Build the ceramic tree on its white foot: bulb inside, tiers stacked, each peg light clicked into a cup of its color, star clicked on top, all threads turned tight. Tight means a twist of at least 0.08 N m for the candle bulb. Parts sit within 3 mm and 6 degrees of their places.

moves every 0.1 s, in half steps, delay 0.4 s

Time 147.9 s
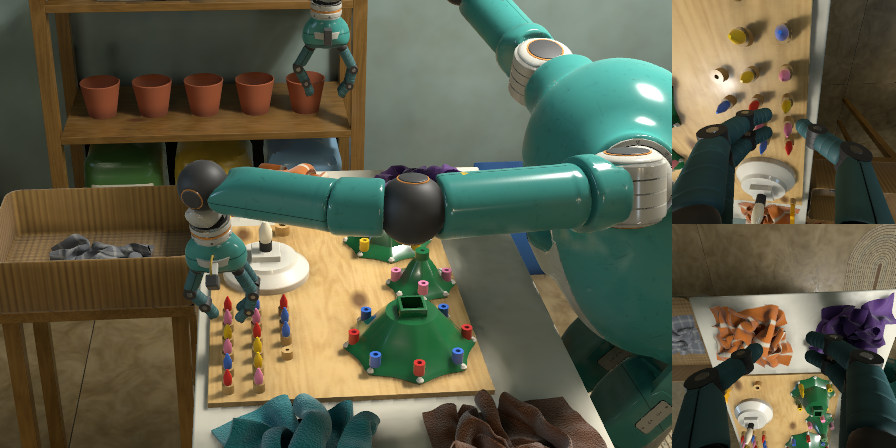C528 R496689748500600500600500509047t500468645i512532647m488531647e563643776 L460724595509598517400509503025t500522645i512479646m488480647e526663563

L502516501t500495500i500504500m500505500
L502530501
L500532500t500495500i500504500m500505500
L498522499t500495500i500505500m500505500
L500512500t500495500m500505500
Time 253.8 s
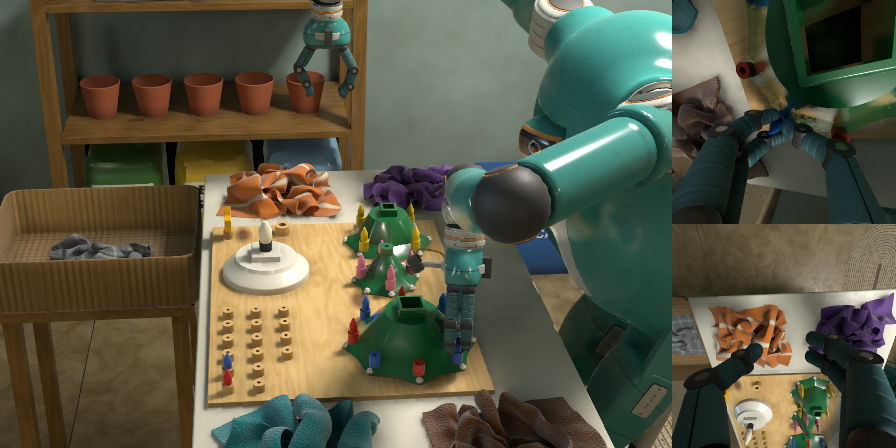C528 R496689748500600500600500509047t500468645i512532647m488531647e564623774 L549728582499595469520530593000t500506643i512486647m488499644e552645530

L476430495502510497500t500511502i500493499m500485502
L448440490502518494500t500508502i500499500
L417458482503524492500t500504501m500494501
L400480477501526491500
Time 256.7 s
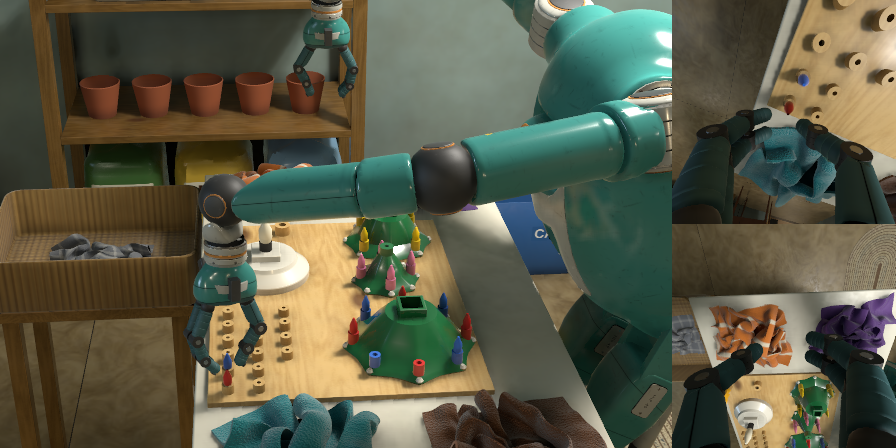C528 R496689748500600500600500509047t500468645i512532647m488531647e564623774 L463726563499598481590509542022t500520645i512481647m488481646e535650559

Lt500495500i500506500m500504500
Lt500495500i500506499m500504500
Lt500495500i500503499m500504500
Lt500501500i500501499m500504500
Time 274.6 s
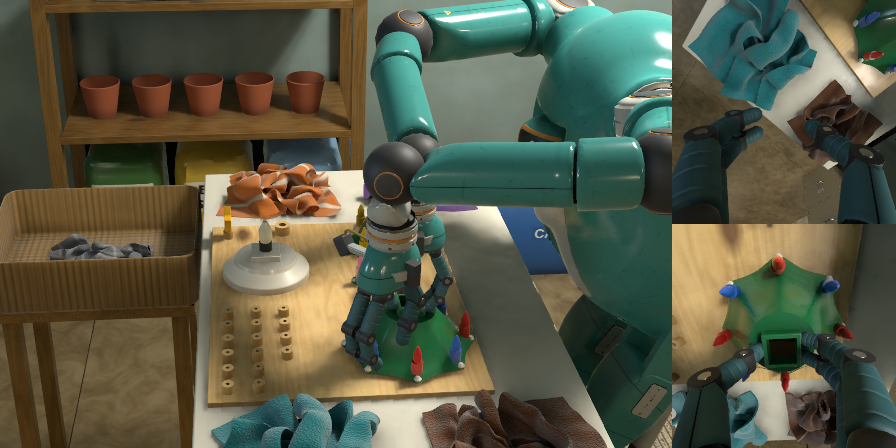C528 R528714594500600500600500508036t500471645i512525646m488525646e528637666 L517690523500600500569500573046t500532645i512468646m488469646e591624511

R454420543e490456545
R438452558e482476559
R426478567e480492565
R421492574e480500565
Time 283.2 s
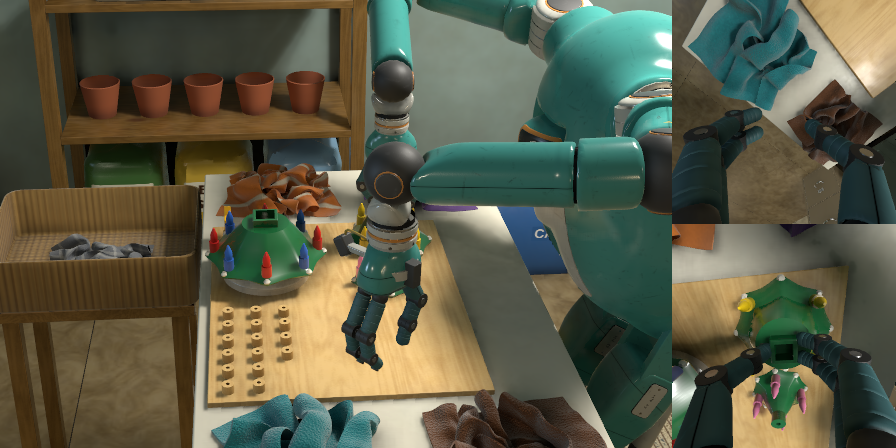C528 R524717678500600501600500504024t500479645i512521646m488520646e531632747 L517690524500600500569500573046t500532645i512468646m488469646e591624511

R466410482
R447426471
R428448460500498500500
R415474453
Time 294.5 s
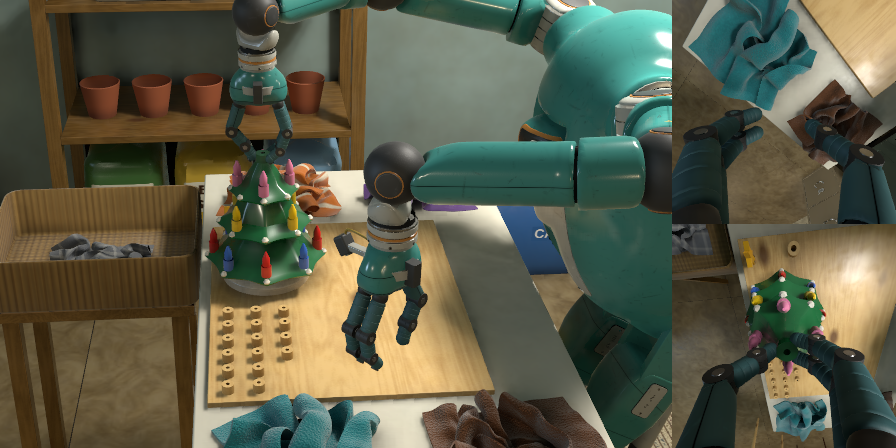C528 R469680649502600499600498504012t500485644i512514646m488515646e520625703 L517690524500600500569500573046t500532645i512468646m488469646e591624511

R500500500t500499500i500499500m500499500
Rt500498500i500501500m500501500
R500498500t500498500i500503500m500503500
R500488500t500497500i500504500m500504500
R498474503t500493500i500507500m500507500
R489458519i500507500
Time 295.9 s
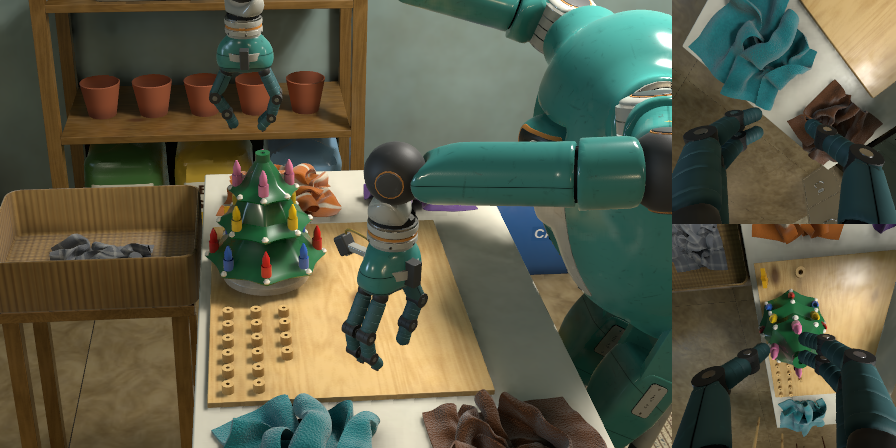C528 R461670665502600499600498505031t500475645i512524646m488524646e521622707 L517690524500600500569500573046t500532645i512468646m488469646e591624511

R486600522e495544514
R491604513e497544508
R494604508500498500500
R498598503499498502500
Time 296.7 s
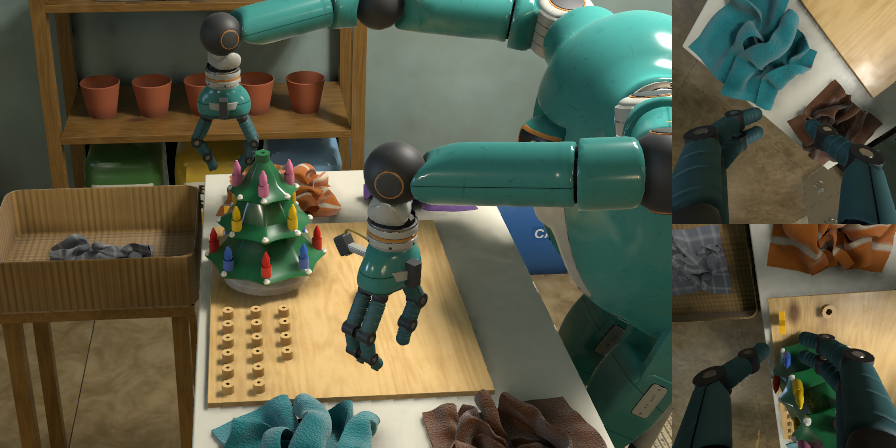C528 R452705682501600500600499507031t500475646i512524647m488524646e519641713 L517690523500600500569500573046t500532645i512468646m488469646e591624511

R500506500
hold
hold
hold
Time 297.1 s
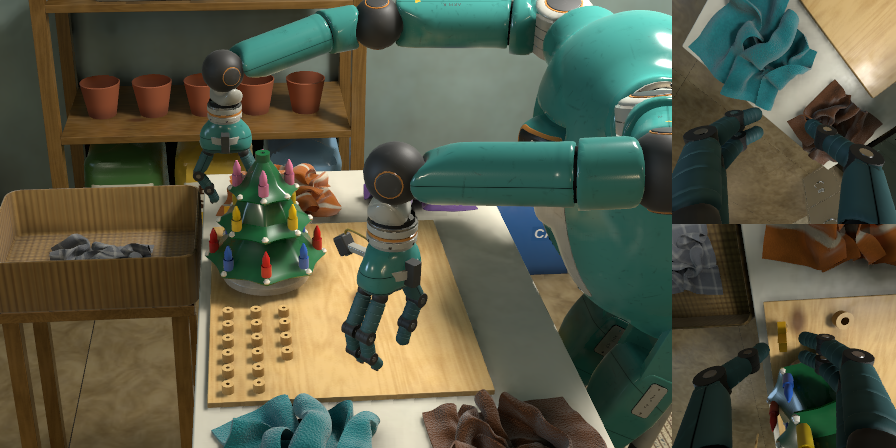C528 R452717682500600500600500507031t500475646i512524647m488524646e519647713 L517690523500600500569500573046t500532645i512468646m488469646e591624511

R498508499500498500500t500506500i500494500m500496501
R497518500
R497528500t500506500m500495500
R497530500t500506500i500494500m500494500
R500526500t500506500i500494500m500494500
R500518500t500506500i500494500m500494500
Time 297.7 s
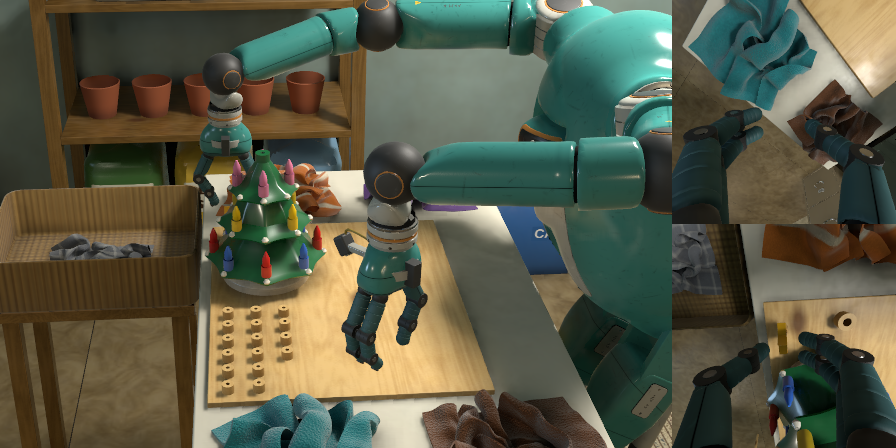C528 R451719682500600500600500508025t500479646i512521647m488522647e519648712 L517690523500600500569500573046t500532645i512468646m488469646e591624511

R500508500t500506500i500494500m500494500
Rt500506500i500494500m500494500
Rt500502499i500499499m500498499
Rt500510495i500493496m500493496
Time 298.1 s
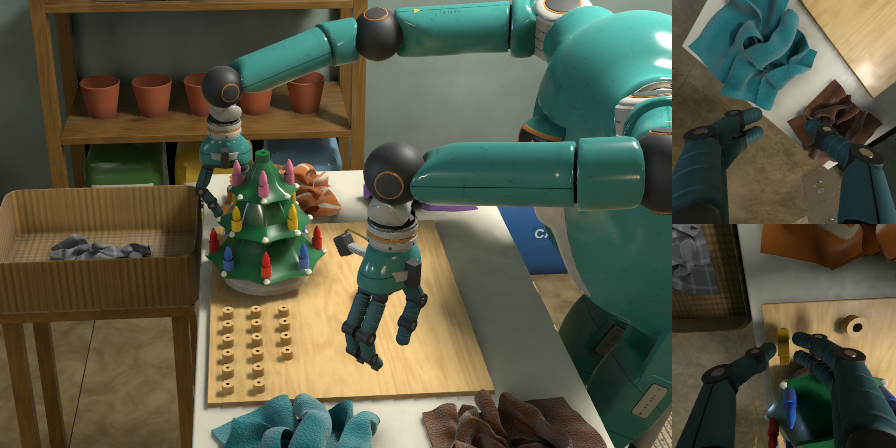C528 R451724682500600500600500508012t500486646i512514647m488515647e519651710 L517690524500600500569500573046t500532645i512468646m488469646e591624511

R500502500t500518490i500486493m500486493
Rt500524487i500481492m500482492
Rt500522488i500482492
R500498500
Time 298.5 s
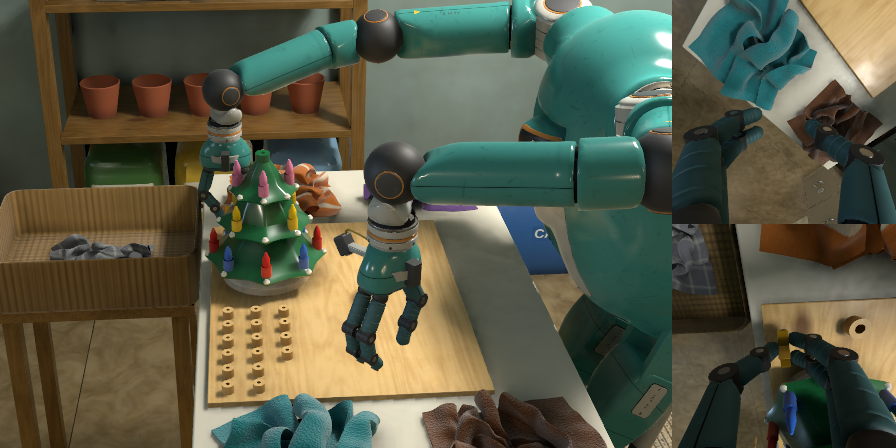C528 R451724682500600500600500508008t500487646i512513647m488513647e519651710 L517690523500600500569500573046t500532645i512468646m488469646e591624511

R500492500
R500482500
R500464500e498472506
R500444500
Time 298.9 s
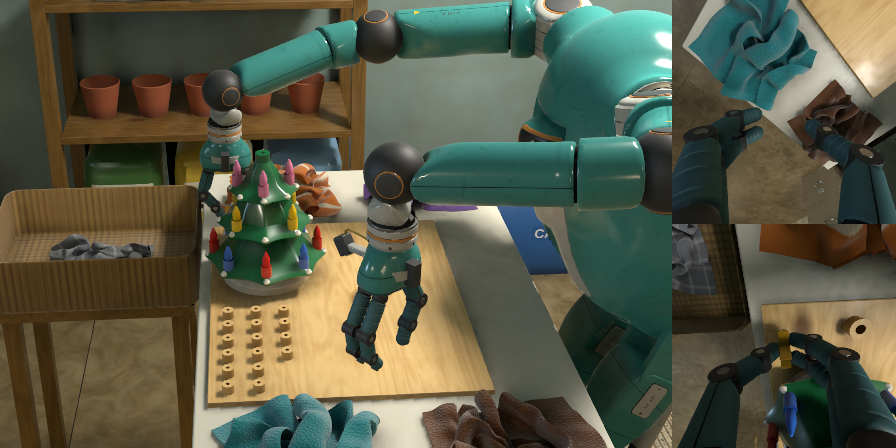C528 R451724682500600500600500508006t500489645i512512646m488512646e519651710 L517690524500600500569500573046t500532645i512468646m488469646e591624511

R500420500
R502402497
R502392497
R504392495
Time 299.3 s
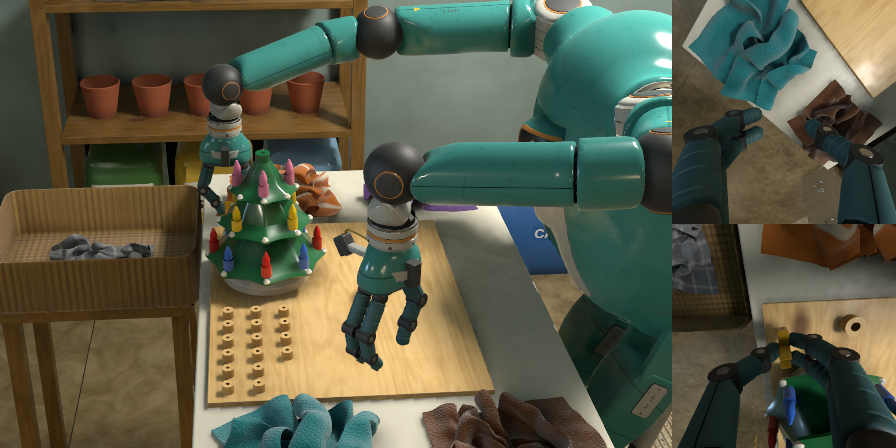C528 R451717682500600500600500508006t500489645i512512646m488512646e518646712 L517690523500600500569500573046t500532645i512468646m488469646e591624511

R506394492501502498500e505442489
R507392488e507440480
R509394481
R513396475
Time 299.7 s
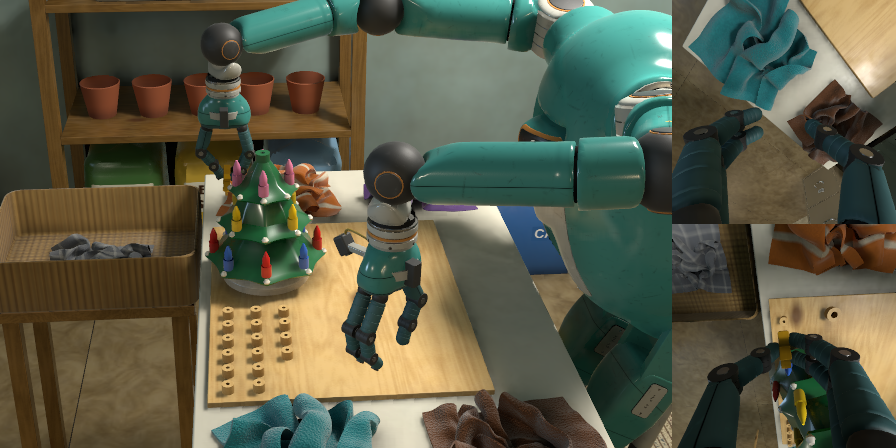C528 R452698681500600499600500508006t500489645i512512646m488512646e519635714 L517690524500600500569500573046t500532645i512468646m488469646e591624511

R524408460
R533424445502502501500
R544456426
R552484414e507476483
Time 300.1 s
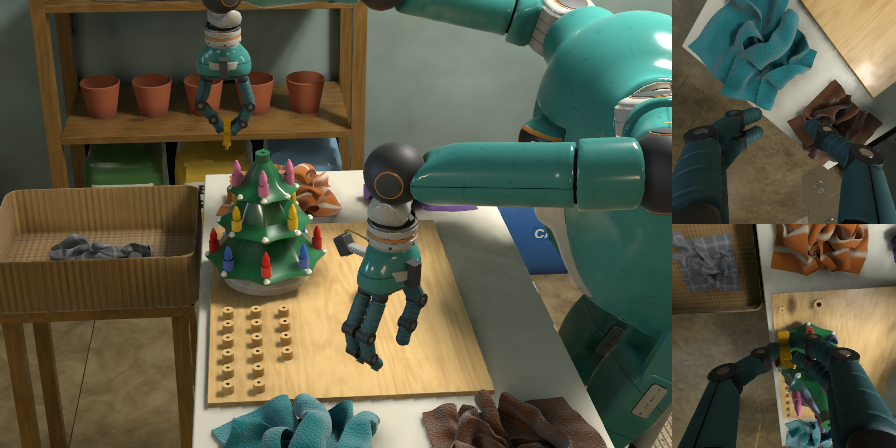C528 R454672677500600499600500508006t500489645i512512646m488512646e521624709 L517690523500600500569500573046t500532645i512468646m488469646e591624511

R554498413
R548500421
R534506443498500499500
R518506469
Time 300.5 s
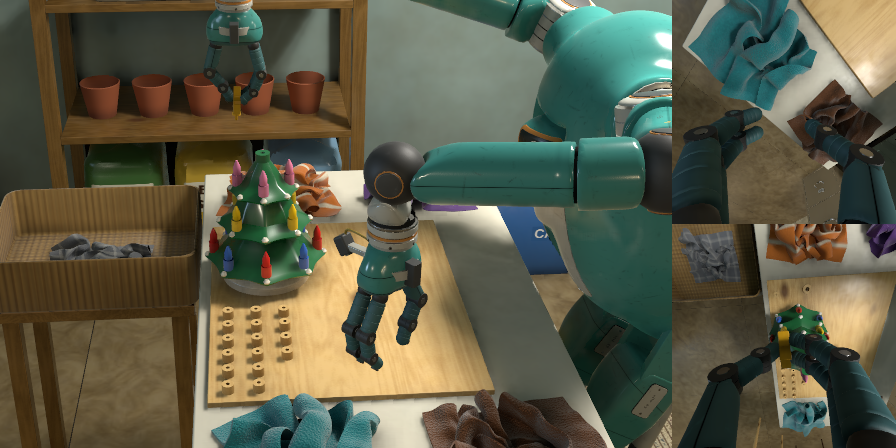C528 R463662662500600500600500507006t500489645i512512646m488512646e522617705 L517690524500600500569500573046t500532645i512468646m488469646e591624511

R507504488
R502502497
hold
hold
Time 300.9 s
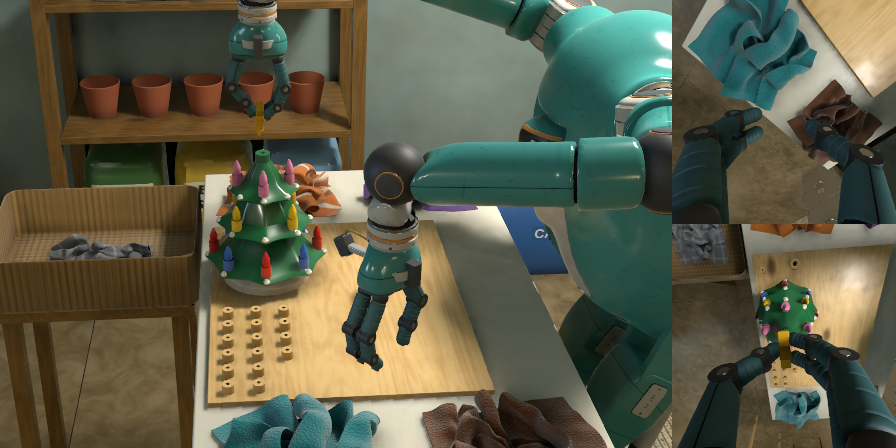C528 R470662650500600500600500507006t500489645i512512646m488512646e523616701 L517690523500600500569500573046t500532645i512468646m488469646e591624511

hold
R496510499500504493500t500523488i500481491m500481492
R494520498501506488500
R496528499501504491500
R499526502
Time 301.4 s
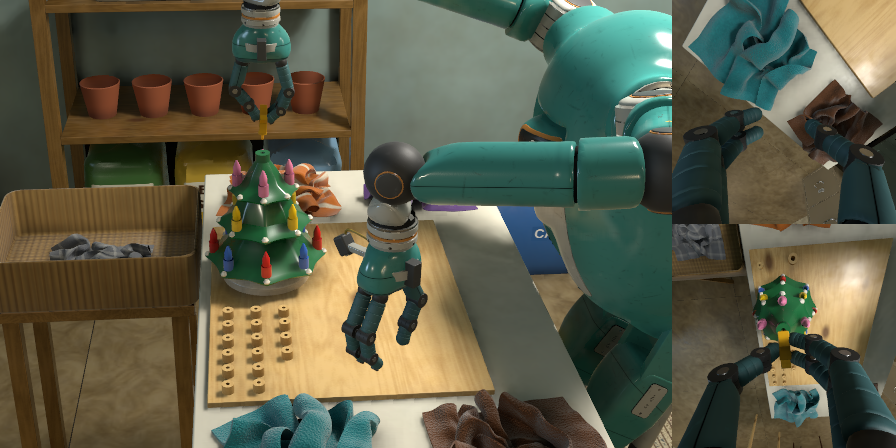C528 R470662649500600500600500507006t500489645i512512646m488512646e523616701 L517690524500600500569500573046t500532645i512468646m488469646e591624511

R502522501
R500518500
R500518500
R500518500
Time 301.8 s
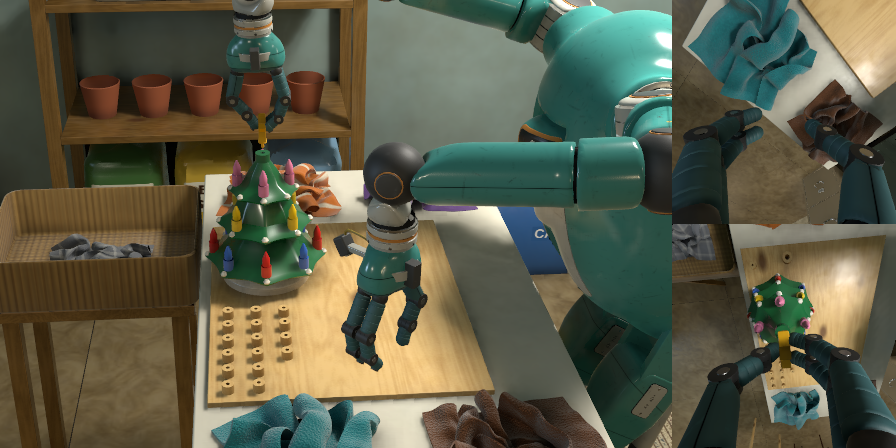C528 R470668649506600500600494504006t500489645i512512646m488512646e522620698 L517690523500600500569500573046t500532645i512468646m488469646e591624511

R500520500
R501526498
R501528498
hold
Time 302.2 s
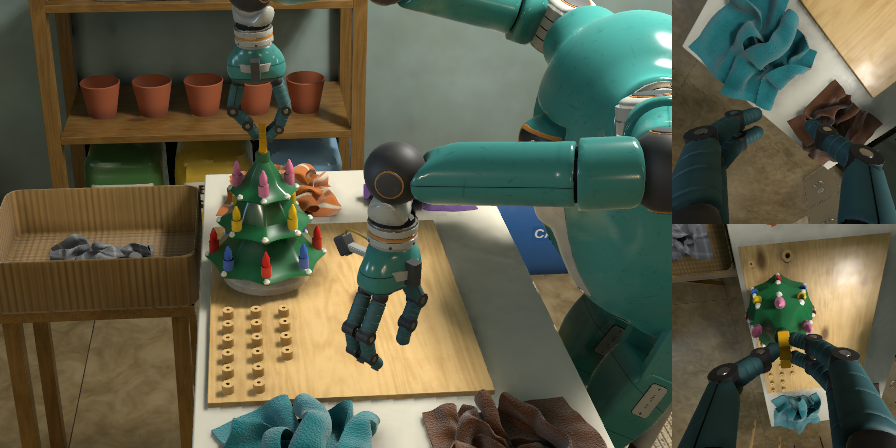C528 R470671649505600501600495504006t500489645i512512646m488512646e521621699 L517690523500600500569500573046t500532645i512468646m488469646e591624511

hold
hold
R500518500t500518491i500486494m500486494
R500510500t500506497i500495498m500495498e501498498
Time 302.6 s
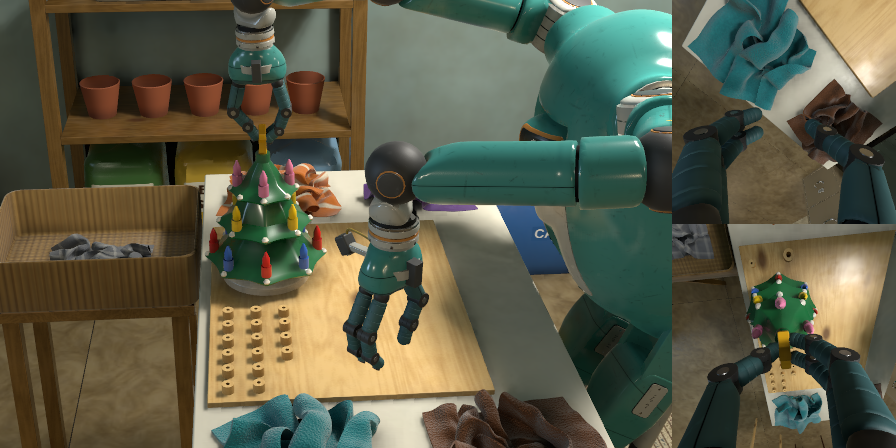C528 R470671649505600500600495504005t500489645i512511646m488512646e521622699 L518690524500600500569500573046t500532645i512468646m488469646e591624511

R501506498t500499500i500501500m500501500e501494496
R501498498t500498500i500502500m500502500
R500486500t500497500i500503500m500503500
R500470500t500496500i500504500m500504500
R500442503t500487500i500512500m500512500
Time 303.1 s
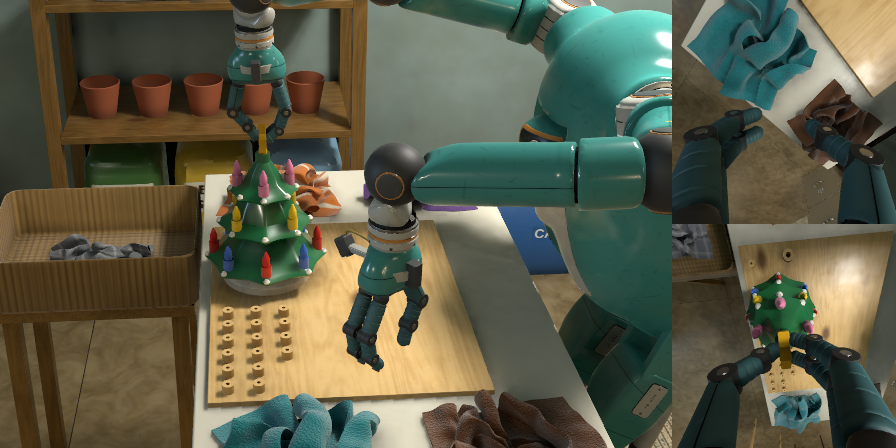C528 R470671649505600500600495504008t500488645i512513646m488513646e521621699 L517690523500600500569500573046t500532645i512468646m488469646e591624511

R506424512t500480500i500519500m500519500
R518432543t500481500i500518500m500517500
R529454576e511466590
R537478596t500494500i500506500e516472613
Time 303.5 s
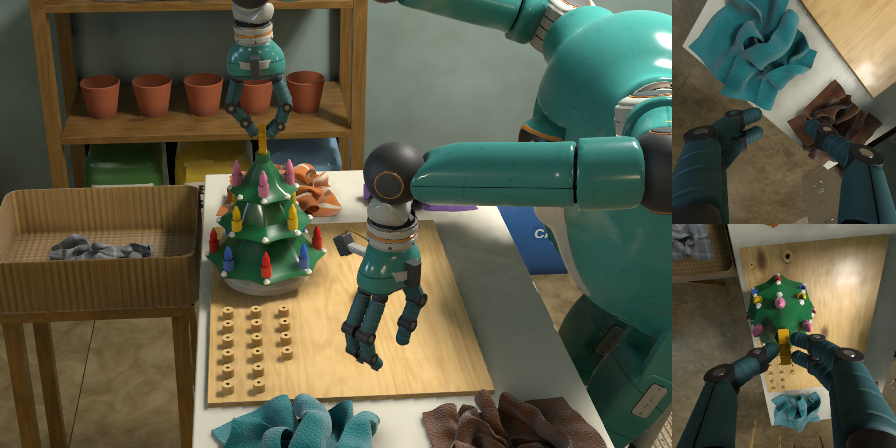C528 R470665650506600500600494504018t500483645i512517646m488518646e522618697 L517690523500600500569500573046t500532645i512468646m488469646e591624511

R541492599m500502500
R541498599
R540500598
R538502594
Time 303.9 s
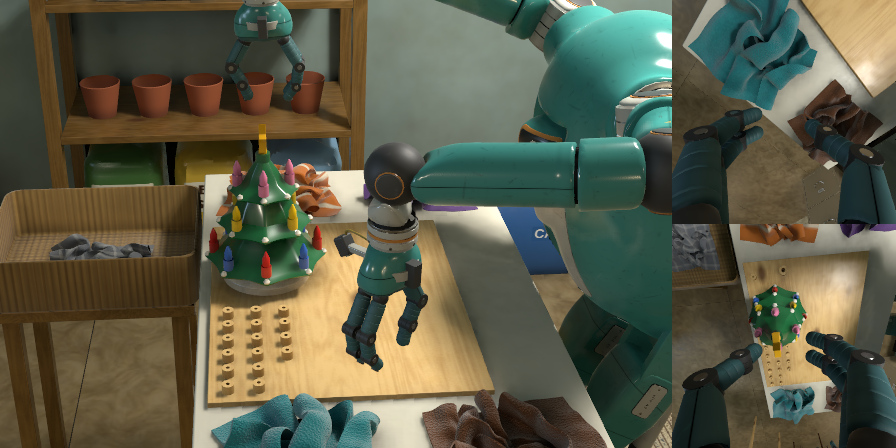C528 R474654661505600500600495504052t500465645i512534646m488534646e525611713 L517690523500600500569500573046t500532645i512468646m488469646e591624511

R535502585e536500576
R526502563e532498555
R516500539
R507502515
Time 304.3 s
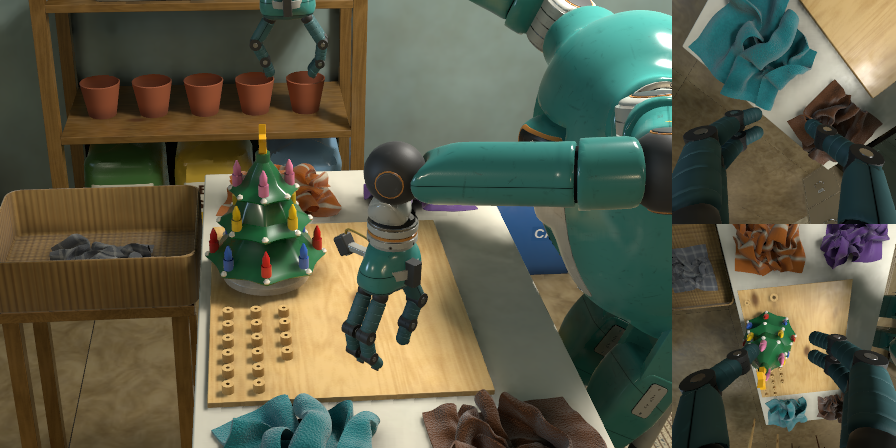C528 R483653682505600500600495504054t500464645i512535646m488535646e532611736 L517690523500600500569500573046t500532645i512468646m488469646e591624511

R500498503
hold
hold
hold
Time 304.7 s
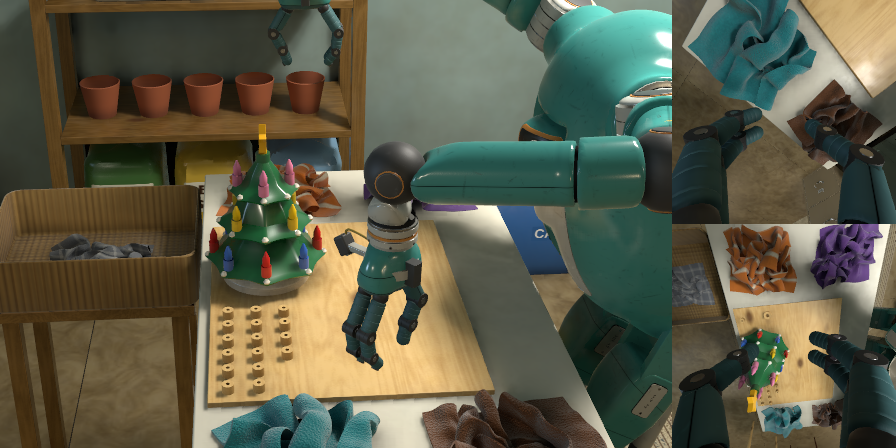C528 R488654694505600500600495504054t500464645i512535646m488535646e537611745 L517690524500600500569500573046t500532645i512468646m488469646e591624511

R500500500
hold
hold
hold
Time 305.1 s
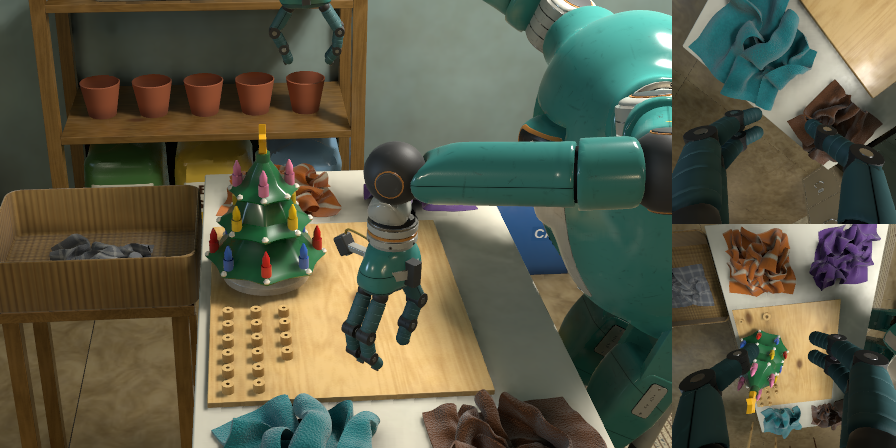C528 R488654694505600500600495504054t500464645i512535646m488535646e537611744 L517690524500600500569500573046t500532645i512468646m488469646e591624511

hold
hold
hold
hold
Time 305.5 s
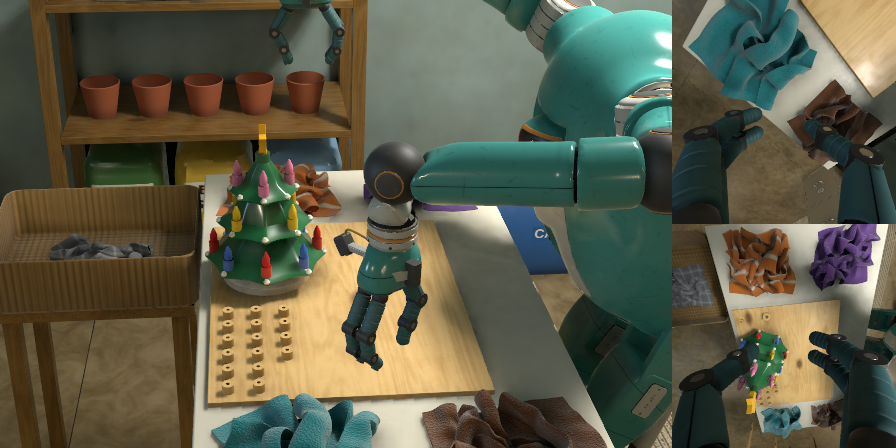C528 R488653694505600500600495504054t500464645i512535646m488535646e537611744 L517690524500600500569500573046t500532645i512468646m488469646e591624511

done
